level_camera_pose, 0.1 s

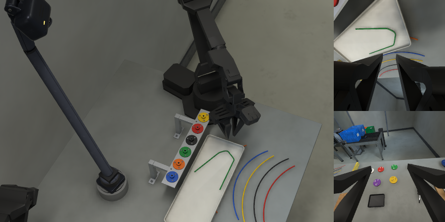R -354 1164 226, 86 40 -32, -37 7 -92, 66. L 110 1367 877, 0 93 -37, 84 20 51, 24. Camera 1482, -6 81 58, 100 7 0
R411791307586540468463507408066 L528842469500593463584520551024

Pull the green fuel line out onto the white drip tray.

L528834472500593463584520551024
